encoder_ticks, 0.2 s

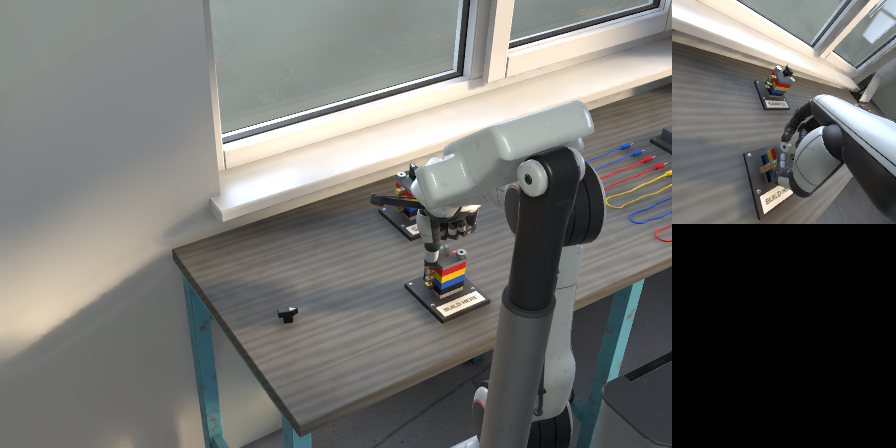R joints 17 -3 129 -52 29 55, 538 -195 94, 3 -4 -100, 72 -69 5, 10, tips 23 44 153, 28 87 156, 9 64 98, -14 59 88, -30 58 79. Torso joints 348. Base. Camera -514 642 1128, 70 -41 -59, -50 -86 0
2237,2009,3511,1455,2380,2679,10,23,44,153,28,87,156,9,64,98,-14,59,88,-30,58,79,348,0,0,2048

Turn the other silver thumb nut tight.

2237,2010,3511,1455,2381,2679,4,10,49,153,40,82,156,9,64,99,-14,59,88,-30,58,79,348,0,0,2048
